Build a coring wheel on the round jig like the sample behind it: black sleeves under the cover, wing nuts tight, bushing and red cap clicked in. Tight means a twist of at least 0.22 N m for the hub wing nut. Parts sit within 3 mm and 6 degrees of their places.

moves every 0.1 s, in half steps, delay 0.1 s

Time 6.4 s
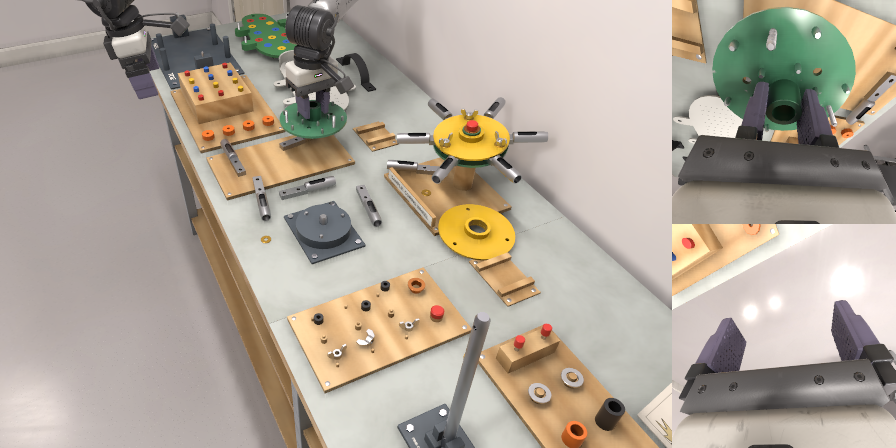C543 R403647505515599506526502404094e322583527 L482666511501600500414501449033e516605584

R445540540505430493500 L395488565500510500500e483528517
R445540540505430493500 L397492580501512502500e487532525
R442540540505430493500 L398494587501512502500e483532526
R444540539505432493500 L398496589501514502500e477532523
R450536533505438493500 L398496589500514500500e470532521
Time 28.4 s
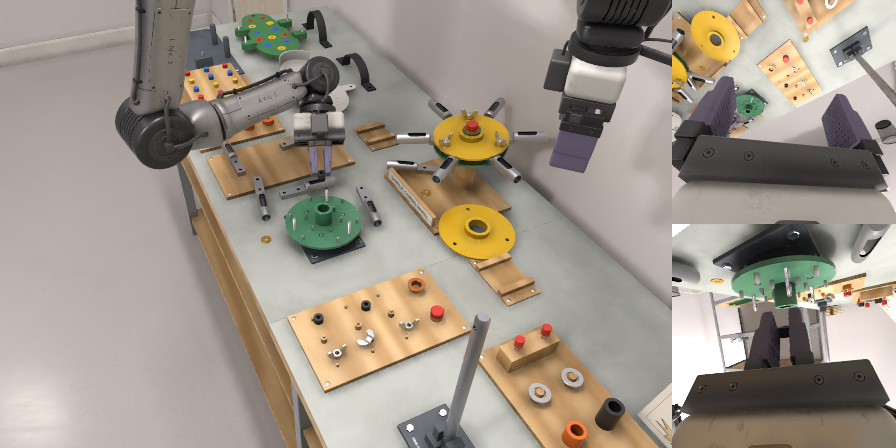C543 R491672464507564423600500509014e423636447 L568602390500600500464500407094e577570470

R506528482e485496532
R501526464e480494514
R502518476e482496510
R502508490500500500500e490498506
hold
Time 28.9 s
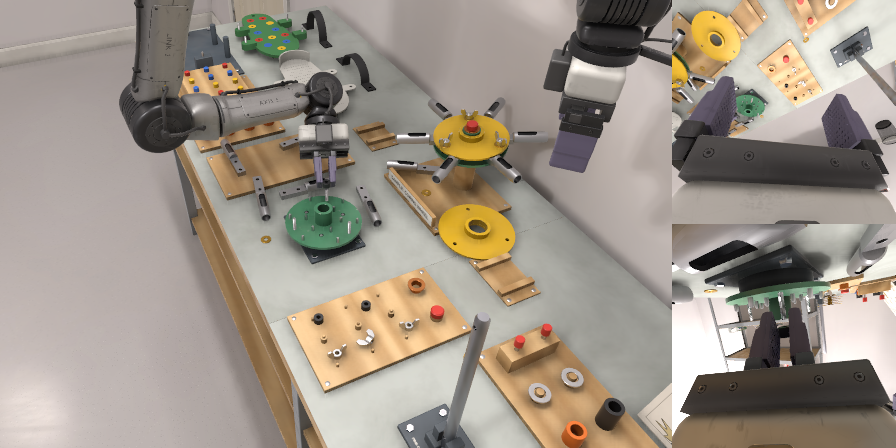C543 R493677462507557419600500509014e420636458 L568602390500600500464500407094e577570470

R500500498
hold
R500502502
R500504502e496498510
R500506502498500500500e494498516
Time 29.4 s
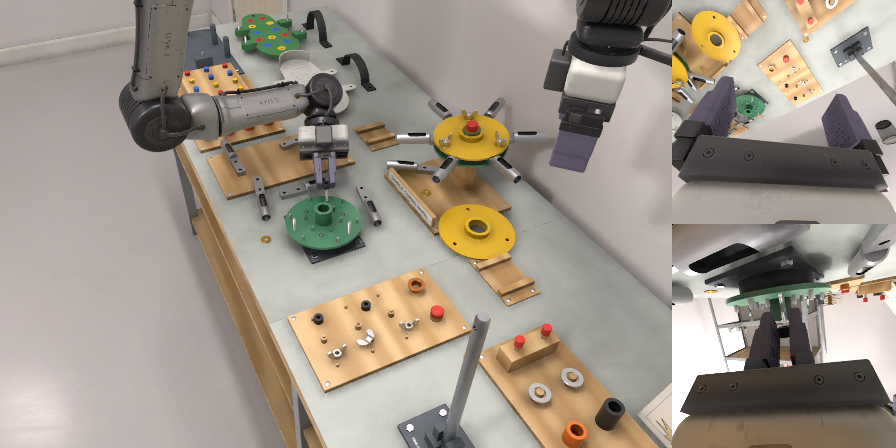C543 R493678461507557418600500509014e420636459 L568602390500600500464500407094e577570470

R500508502e492498518
R500510502e492498518
R500510500e492496518
R500510498e492496518
R500510500e492496518
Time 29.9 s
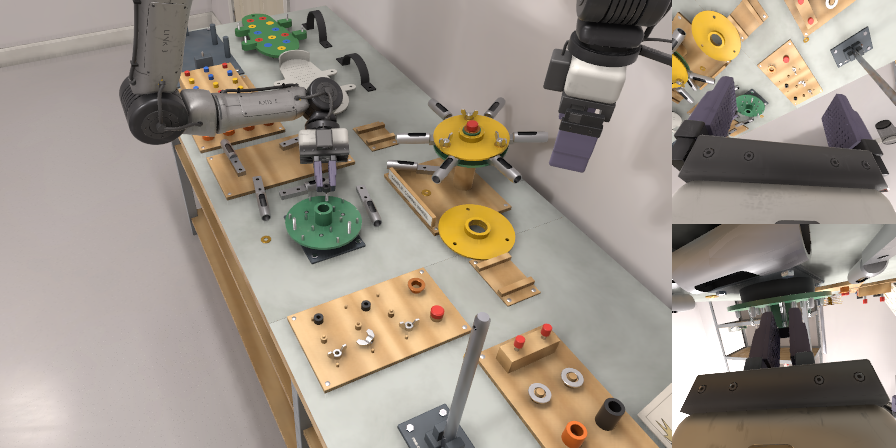C543 R493680462507556418600500509014e418636463 L568602390500600500464500407094e577570470

R500508500e496498514
R500508500
R500506500
R500504500
hold
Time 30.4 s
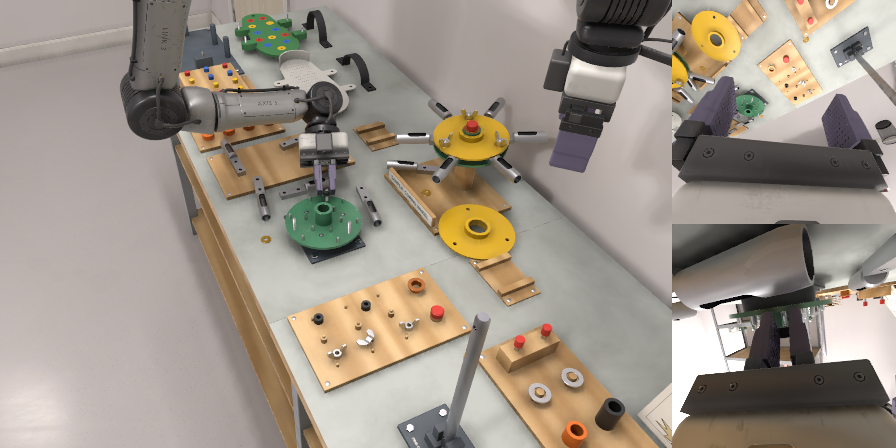C543 R493682461507556418600500509014e418635466 L568602390500600500464500407094e577570470

hold
hold
R500500500500500500510
R500500500500500500505
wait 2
R500488500e492498506
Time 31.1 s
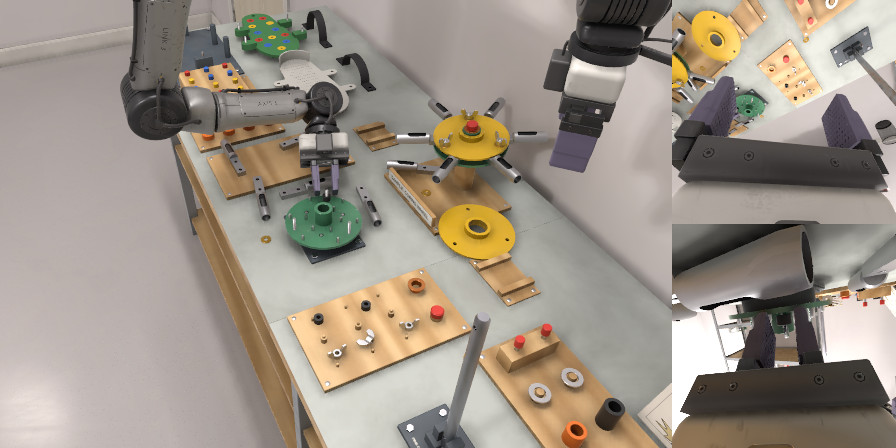C543 R493682461507557418600500509020e418635466 L568602390500600500464500407094e577570470

R500466500e482492520
R502446486508500500505e476488518
R511434456522504502500e480492494
R519438424534506503500e493500468
R526454406542508501500e507506454
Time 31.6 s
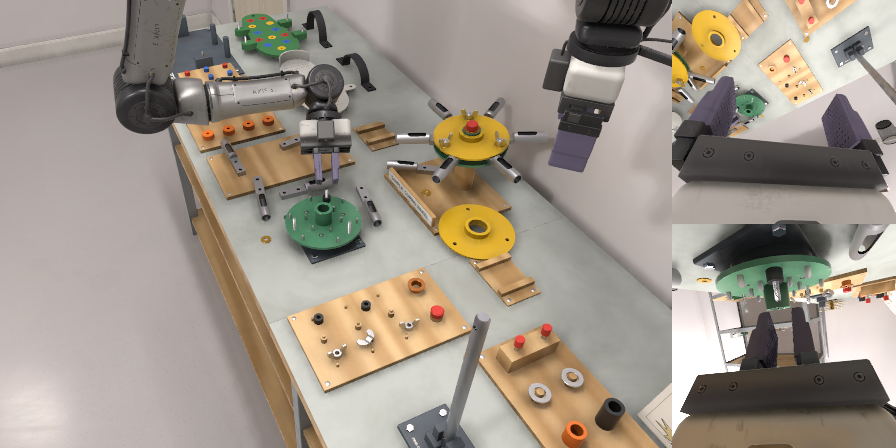C543 R493673458506563422600500508019e414634468 L567602390500600500464500407094e577570470

R528474398544508501500
R528492394544506501500
R530502390544506499500
R530504388544508499500
R530506388546508501500
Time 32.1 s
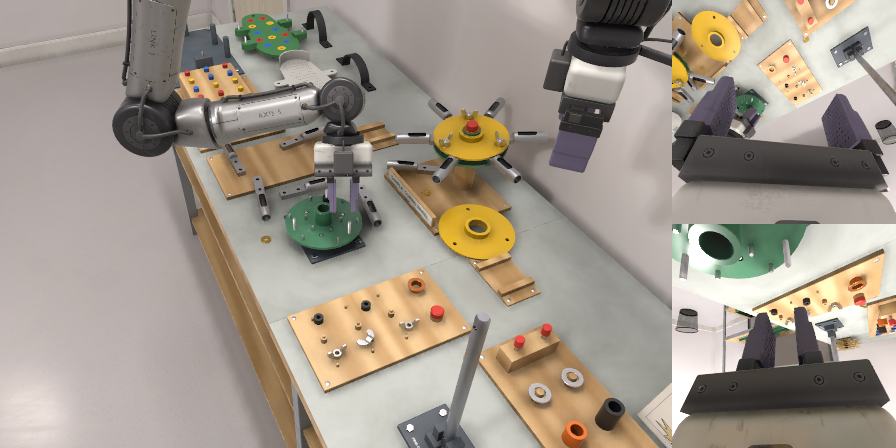C543 R502666428501589455600499501024e419636454 L568602390500600500464500407094e577570470

R530510392546506501500
R530522397544506499500e561504443
R528540406544508497500e561502451
R523552428538506497500e551500459
R511546458522504500500
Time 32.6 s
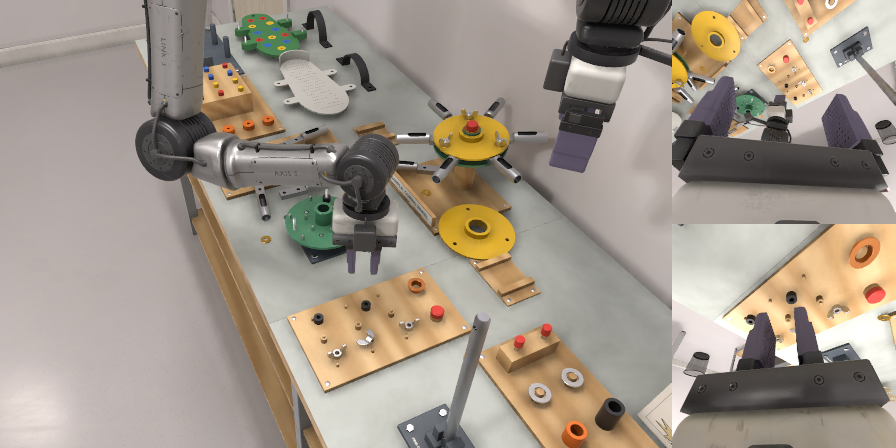C543 R509673401500600494600500494024e434637438 L568602390500600500464500407094e577570470

R504532484508502500500
R500516500
hold
hold
R500500500
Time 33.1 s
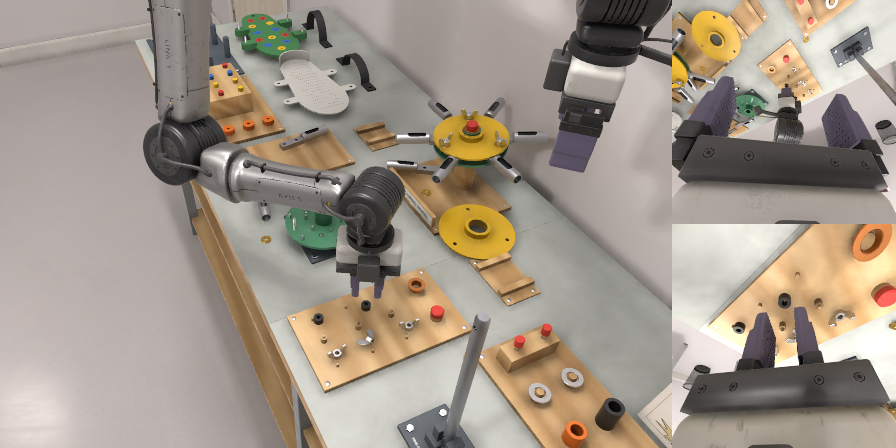C543 R510678398500600500600500493024e438637435 L568602390500600500464500407094e577570470

R500506500
R500518500
R500530500
R500540500
R500542500
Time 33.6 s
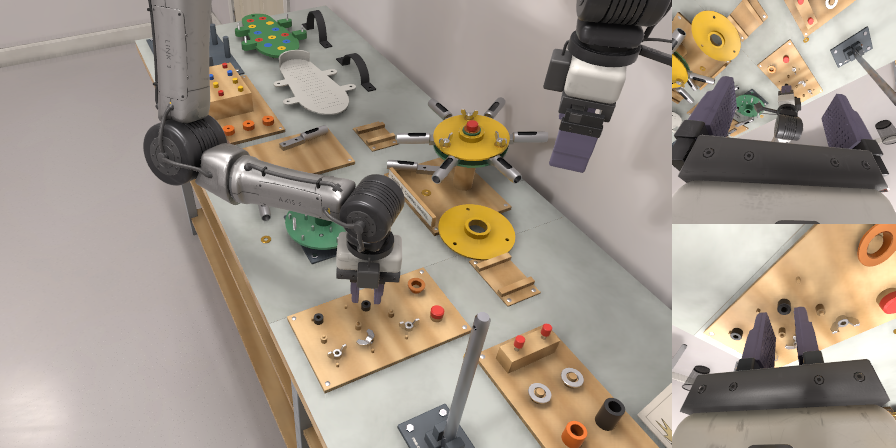C543 R510683398500600500600500493024e438637435 L568602390500600500464500407094e577570470

R502538500
R502526500
R500512500
hold
hold
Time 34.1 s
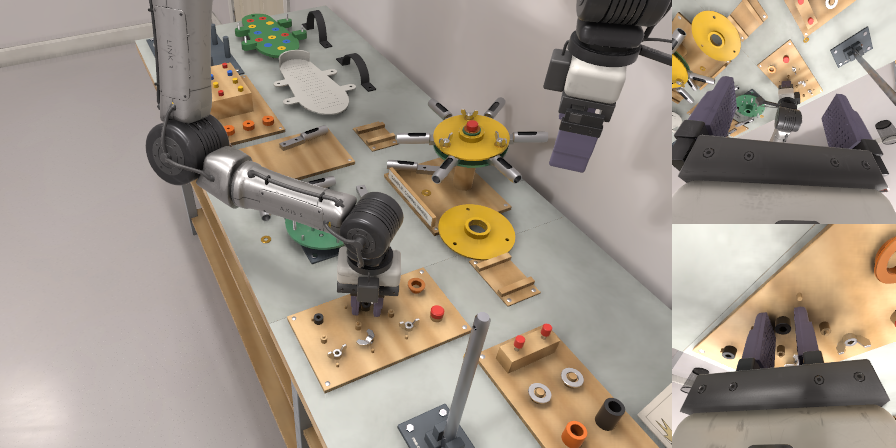C543 R510690398500600500600500493024e438637436 L568602390500600500464500407094e577570470

R500500500500500500476
hold
hold
hold
hold
hold
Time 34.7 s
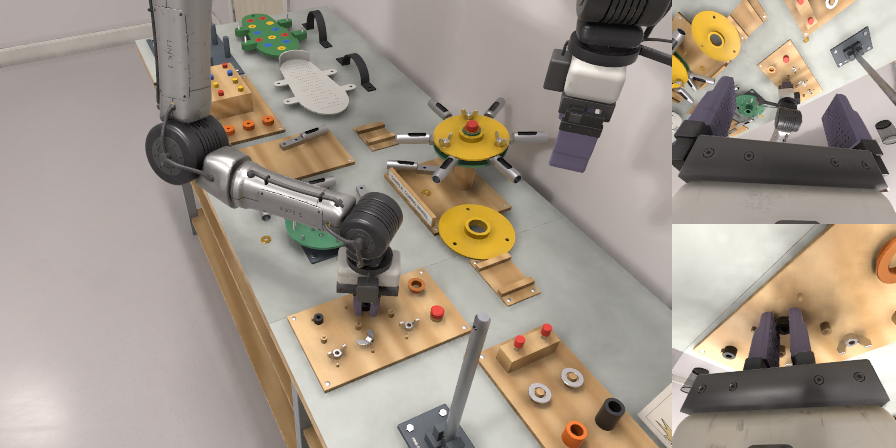C543 R510690398500600500600500493014e438637436 L568602390500600500464500407094e577570470

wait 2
R498480514e494502514
R495462534
R489458566
R483464592
R480468608500502500500e463506567
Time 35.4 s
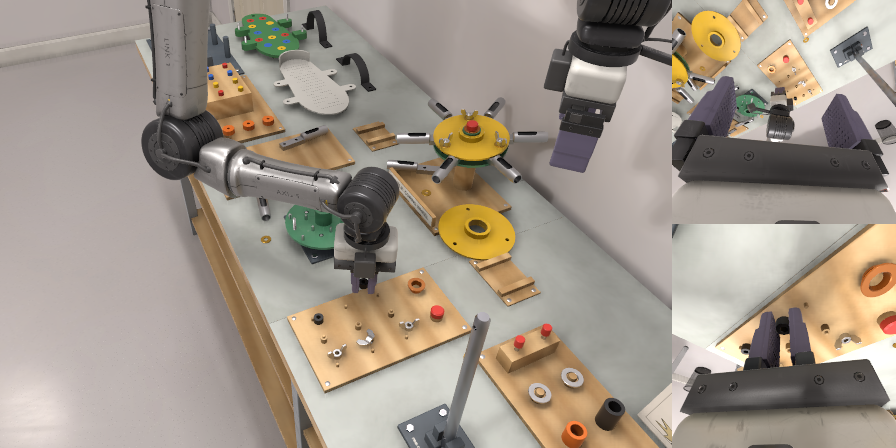C543 R509683404500600500600500493014e436638440 L568602390500600500464500407094e577570470

R480470610e467504571
R482470610e469500569
R484472602e471496562
R487488570
R493506536
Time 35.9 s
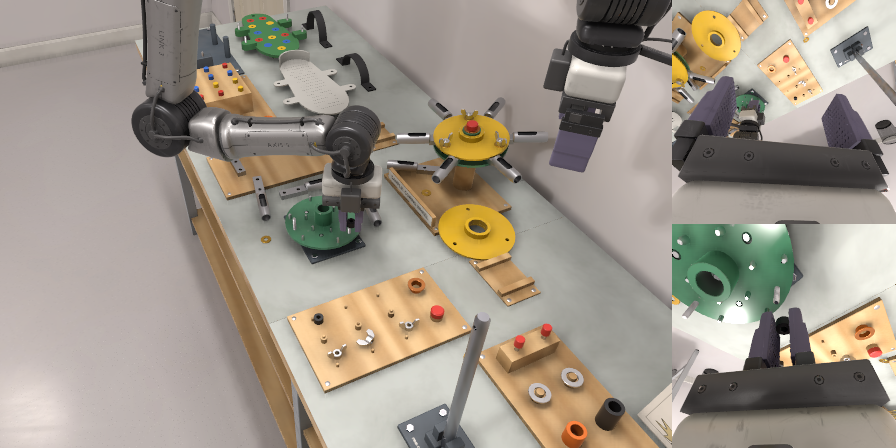C543 R504675434500600500600500492014e427638457 L568602390500600500464500407094e577570470

R498512510
hold
hold
hold
hold
R502504500
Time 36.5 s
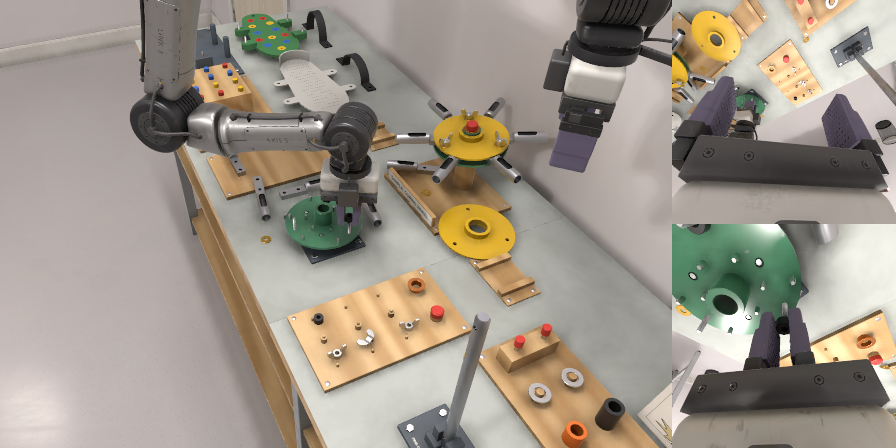C543 R503676437500600500600500492014e425638460 L568602390500600500464500407094e577570470

R502508500500502498500
R502510500
R500510500
R500510500
R500512500
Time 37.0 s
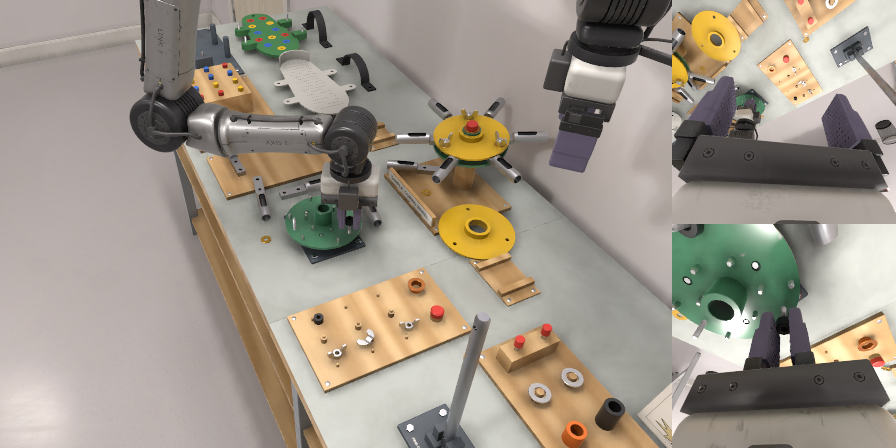C543 R504679437501600500600499491014e425638460 L568602390500600500464500407094e577570470

R500512500
R500510500
R500510500
R500512500
R500512500
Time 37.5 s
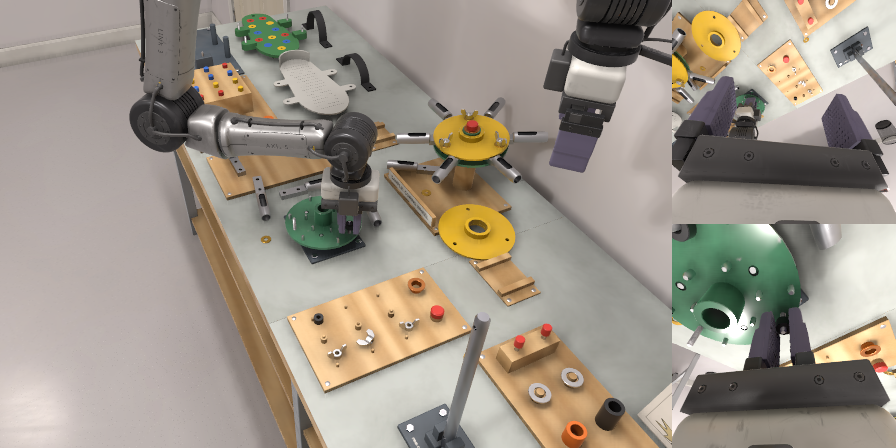C543 R504681437501600500600499491014e425638460 L568602390500600500464500407094e577570470

R500510500
R500510500
R500510500
hold
hold
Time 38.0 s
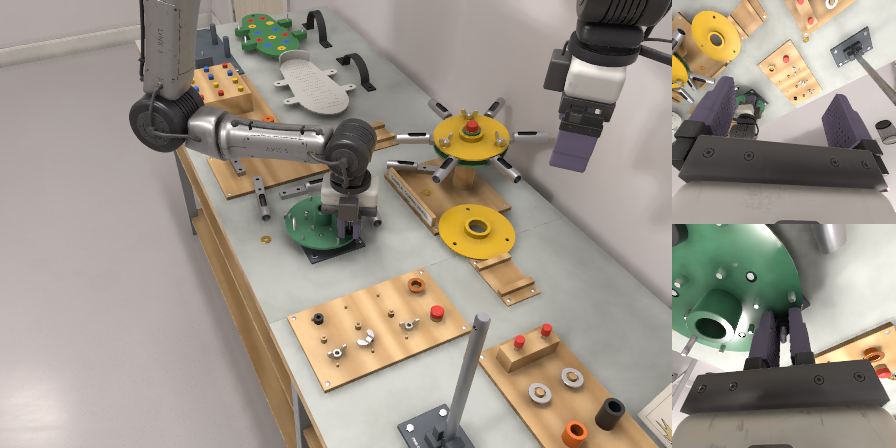C543 R504684437501600500600499491014e425638460 L568602390500600500464500407094e577570470

hold
R500500500498500500510
R500500500500500500505
hold
hold
hold
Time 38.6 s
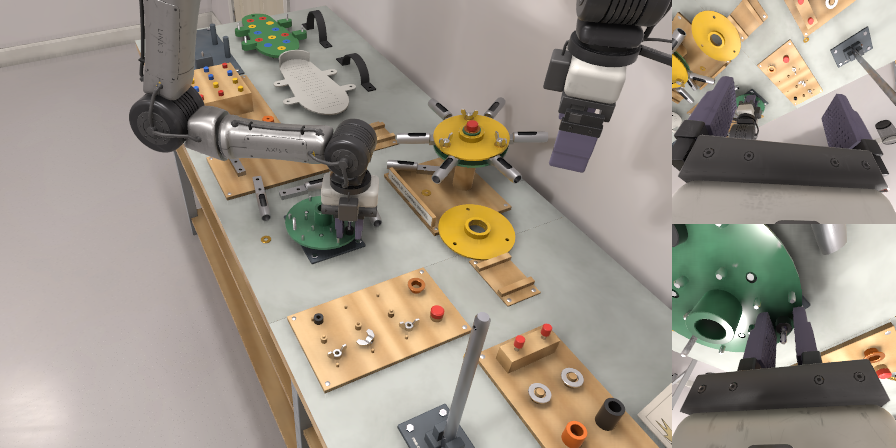C543 R504684437501600500600499491024e425638460 L568602390500600500464500407094e577570470

hold
R500488498
R498464496500502500500e502502504
R496456482500518500505
R489470458500542500500
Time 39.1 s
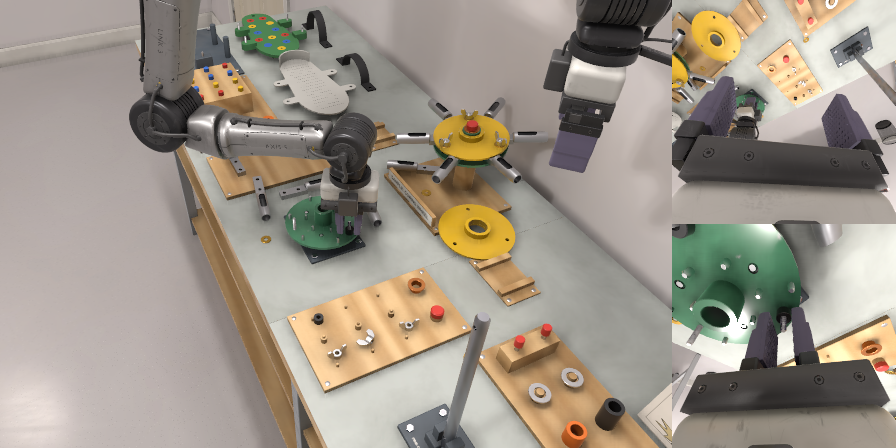C543 R504680436501600500599499490019e425638460 L568602390500600500464500407094e577570470

R483486438500560502500
R479494428500568502500e524504520
R481496428500570500500e530504522
R481498430500570500500e536506515
R481498428498570500500e540506507
